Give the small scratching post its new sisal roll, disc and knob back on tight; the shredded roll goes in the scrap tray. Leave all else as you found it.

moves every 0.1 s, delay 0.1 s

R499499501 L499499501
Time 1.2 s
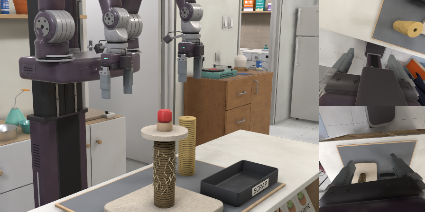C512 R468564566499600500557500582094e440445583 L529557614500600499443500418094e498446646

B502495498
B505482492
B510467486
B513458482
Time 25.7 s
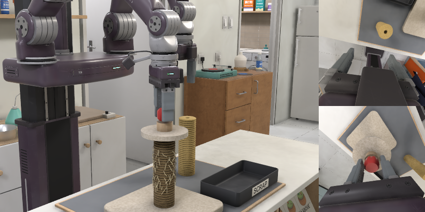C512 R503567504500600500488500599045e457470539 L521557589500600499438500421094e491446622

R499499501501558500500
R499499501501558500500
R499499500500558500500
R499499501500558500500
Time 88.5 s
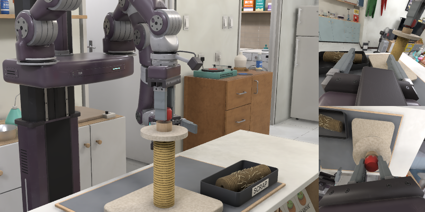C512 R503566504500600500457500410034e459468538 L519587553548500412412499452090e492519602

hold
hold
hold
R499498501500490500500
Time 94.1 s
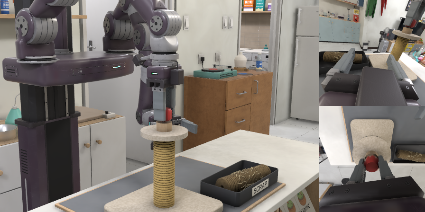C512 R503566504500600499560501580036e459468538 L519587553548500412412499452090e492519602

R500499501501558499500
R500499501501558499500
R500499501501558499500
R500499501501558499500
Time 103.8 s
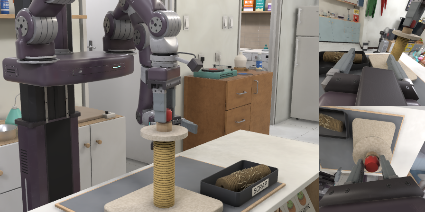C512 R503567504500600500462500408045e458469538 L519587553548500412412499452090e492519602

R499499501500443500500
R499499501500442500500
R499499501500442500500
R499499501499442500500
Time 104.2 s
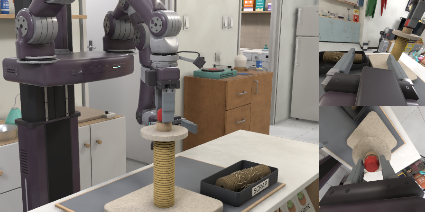C512 R503567504500600500537500407045e458469538 L519587553548500412412499452090e492519602

R500499501499442500500
R500499501500442500500
R499499501500442500500
R499499501500443500500
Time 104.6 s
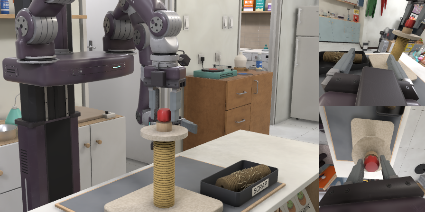C512 R503567504500600500594500466045e459469538 L519587553548500412412499452090e492519602

R499499501500443500500
R499499501500442500500
R499499501499442499500
R500499501499443499500
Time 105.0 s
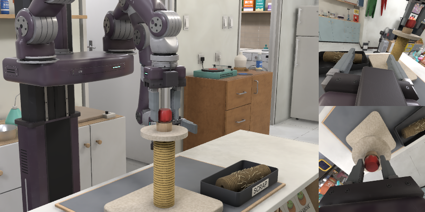C512 R503567504500600501588500547045e458469538 L519587553548500412412499452090e492519602

R500499501499443500500
R499499501499442500500
R499499501499442500500
R499499501499442500500
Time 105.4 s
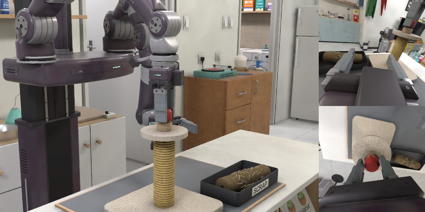C512 R503567504500600500525500597045e458469538 L519587553548500412412499452090e492519602

R500498501499442500500
R500498501500442500500
R499499501500443500500
R499500501499443500500
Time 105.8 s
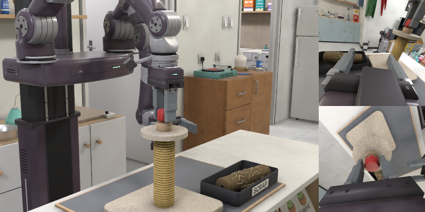C512 R503567504500600501444500583045e458469538 L519587553548500412412499452090e492519602

R499499501499442500500
R499499501499442500500
R499499501499442499500
R500499501500442499500
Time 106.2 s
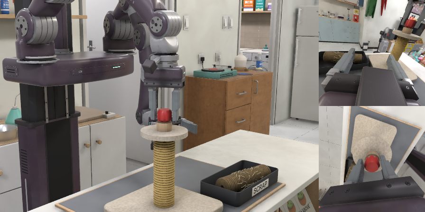C512 R503567504500600500400500504045e458469538 L519587553548500412412499452090e492519602

R500498501500443500500
R499499501499453500500
R499499501499475500500
R499499501500492500500
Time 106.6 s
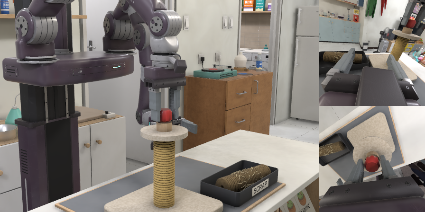C512 R503567503500600500420500440045e458469538 L519587553548500412412499452090e492519602

Re502496498
R499499501500501500460
R499499501500501500460
R500499501500500500464
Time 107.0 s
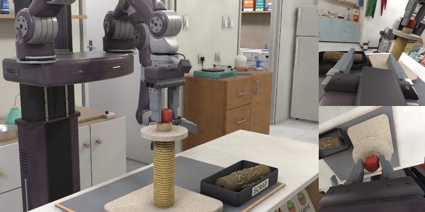C512 R503567504500600500424500435036e459469538 L519587553548500412412499452090e492519602

hold
R499499501500511500500
R499499501500533500500
R499499501500550500500
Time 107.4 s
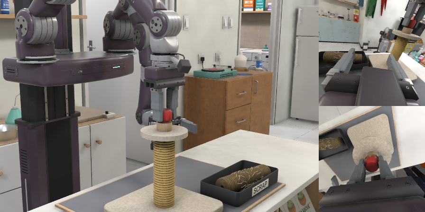C512 R503567504500600500421500439036e459469538 L519587553548500412412499452090e492519602

R499499501500556500500
R500499501500558500500
R500499501501558500500
R500499501501558500500
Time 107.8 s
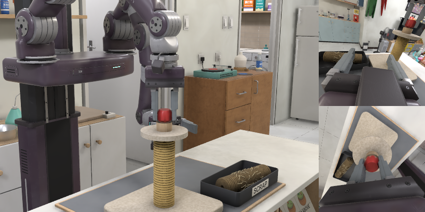C512 R503567504500600500401500511036e459469538 L519587553548500412412499452090e492519602

R500499501501558500500
R500499501501558500500
R500499501501558500500
R500499501501558500500
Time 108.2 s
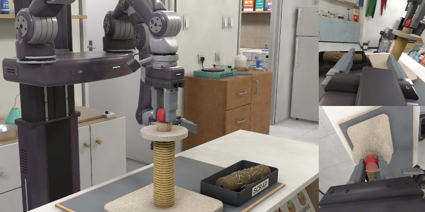C512 R503567504500600500442500582036e459469538 L519587553548500412412499452090e492519602

R500499501501558500500
R500499501501557500500
R500499501501557500500
R500499501501558499500
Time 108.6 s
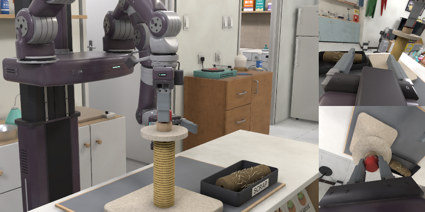C512 R503567504500600499522501598036e459469538 L519587553548500412412499452090e492519602

R500499501501558499500
R500499501501558499500
R500499501501558499500
R500499501501558499500
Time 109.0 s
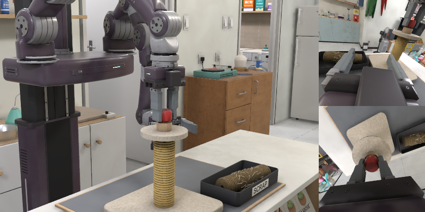C512 R503567504499600499592501540036e459469538 L519587553548500412412499452090e492519602

R500499501501558499500
R500499501501558499500
R500499501501558499500
R500499501500557499500
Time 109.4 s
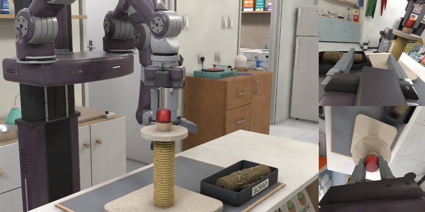C512 R503567504499600500595501468036e459469538 L519587553548500412412499452090e492519602

R500499501500558499500
R499499501500558499500
R499499501500558499500
R499499501500558500500
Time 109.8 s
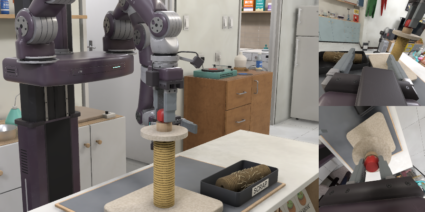C512 R503567504500600501540501408036e459469538 L519587553548500412412499452090e492519602

R499499501500558500500
R499499501500547500500
R499499501500525500500
hold
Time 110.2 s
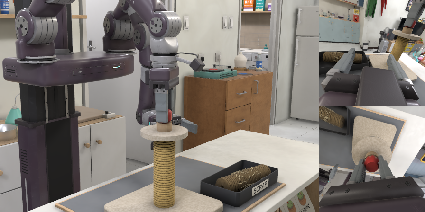C512 R503567504500600500463500407036e459469538 L519587553548500412412499452090e492519602

R499499501500501500500
hold
hold
R499499501500500500510
R499499501500500500509
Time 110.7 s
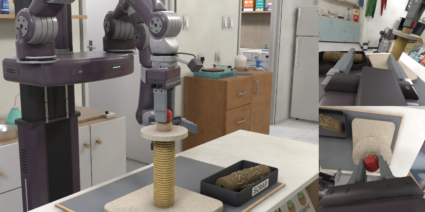C512 R503567504500600500457500410036e459469538 L519587553548500412412499452090e492519602

hold
hold
R500499501500489500500
R500499501500467500500
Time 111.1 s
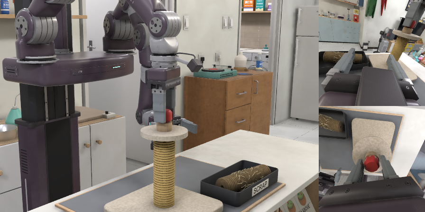C512 R503567504500600500458500409046e459469538 L519587553548500412412499452090e492519602

R500499501500450500500
R499499501499443500500
R499499501499443499500
R499499501500442499500
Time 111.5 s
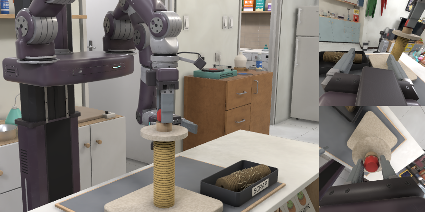C512 R503567504500600500527500404045e459469538 L519587553548500412412499452090e492519602

R499499501500442500500
R499499501499442500500
R500499501499442500500
R500499501500443500500
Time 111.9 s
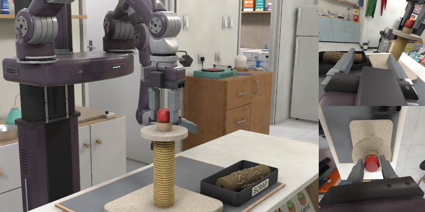C512 R503567504500600500590500456045e458469538 L519587553548500412412499452090e492519602

R499499501500442500500
R499499501499442500500
R499499501499442500500
R500499501500443500500
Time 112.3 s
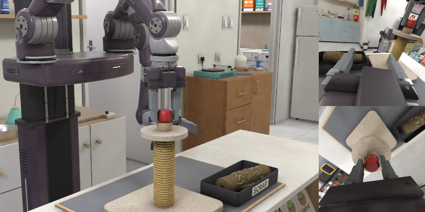C512 R503567504500600500593500537045e458469538 L519587553548500412412499452090e492519602

R500499501500443500500
R499499501499443500500
R499499501499442500500
R499499501499442500500
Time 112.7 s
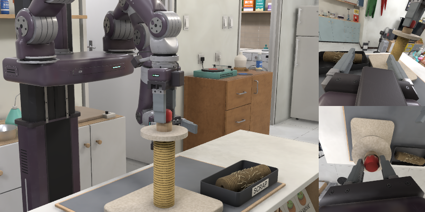C512 R503567504500600500535500594045e458469538 L519587553548500412412499452090e492519602

R499499501500453500500
R499499501500475500500
R500499501500492500500
Re502496499
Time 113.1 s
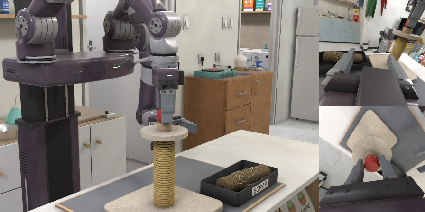C512 R503567504500600500482500598045e458469538 L519587553548500412412499452090e492519602

R499499501500500500460
R499499501500501500460
R499499501500501500490
R499499501500500500490
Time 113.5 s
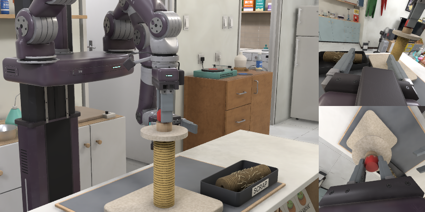C512 R503567504500600501482499598035e459469538 L519587553548500412412499452090e492519602

R499499501500510500490
R499499501500532500500
R499499501500550500500
R499499501500557500500
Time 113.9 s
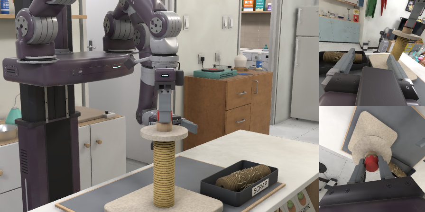C512 R503567504500600500511500599035e459469538 L519587553548500412412499452090e492519602

R499499501500558500500
R499499501501558500500
R499499501501558500500
R499499501501558500500
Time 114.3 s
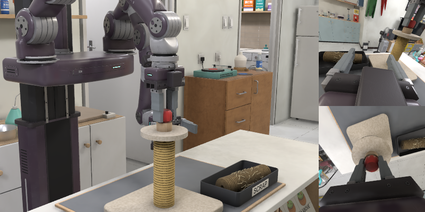C512 R503568503500600500582500558035e459469538 L519587553548500412412499452090e492519602

R499499501501558500500
R500499501501558500500
R500499501501558500500
R500499501500558499490
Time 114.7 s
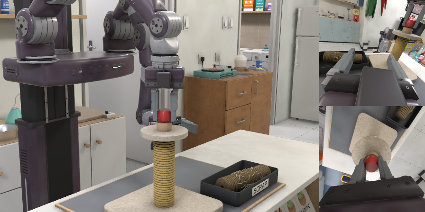C512 R503568504499600500595501469034e459469538 L519587553548500412412499452090e492519602

R500499501500559499490
R500498501500559499490
R500498501500552499500
R500498501500537500500
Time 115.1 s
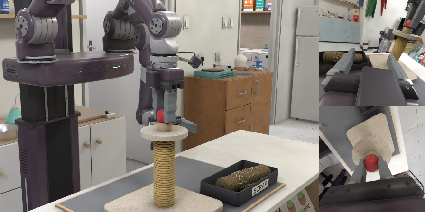C512 R503568504500600500550500414034e459469538 L519587553548500412412499452090e492519602

R500498501500526500500
R499499501500493500500
hold
hold
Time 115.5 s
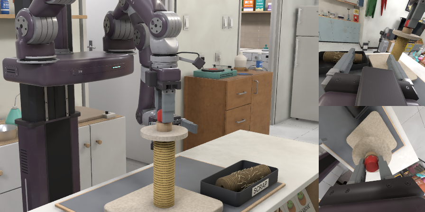C512 R503568504500600500539500408034e459469538 L519587553548500412412499452090e492519602

hold
hold
R499499501500499500529
hold
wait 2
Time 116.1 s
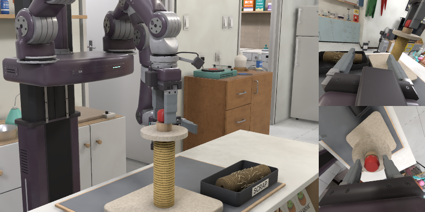C512 R503568504500600500540500408063e459469538 L519587553548500412412499452090e492519602

R500496501
R500490501
R499483502
R497476503
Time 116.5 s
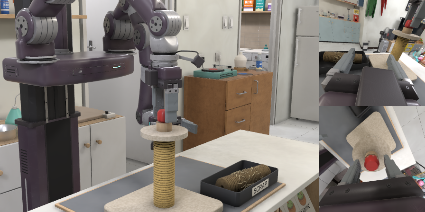C512 R503566503500600500540500409063e458468538 L519587553548500412412499452090e492519602

R491473507500500500527
R480476515
R470480523
R464482527
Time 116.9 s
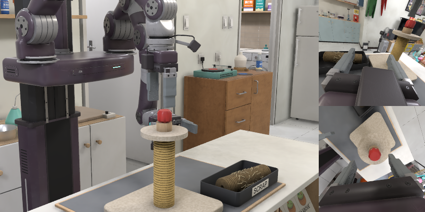C512 R499556506500600500540500409090e453460542 L519587553548500412412499452090e492519602

R466485526
R474490519
R485494512
R493498506
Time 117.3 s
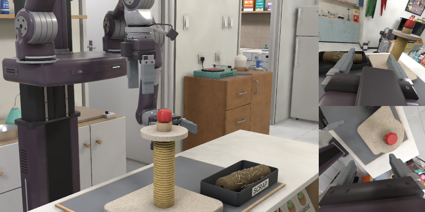C512 R487550516501600500541499409090e444449549 L519587553548500412412499452090e492519602

hold
hold
R499499501
hold
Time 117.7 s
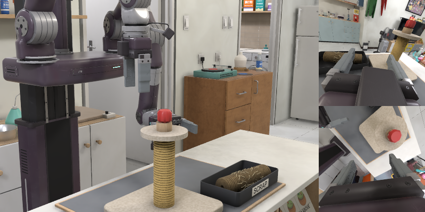C512 R485550517500600500540500409090e443448550 L519588553548500412412499452090e492519602

hold
hold
hold
hold
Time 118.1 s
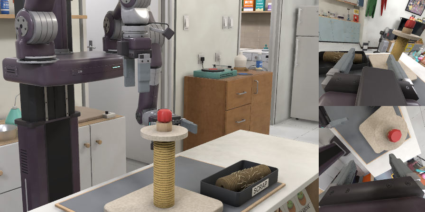C512 R485550517500600500540500409090e443448550 L519587553548500412412499452090e492519602

hold
hold
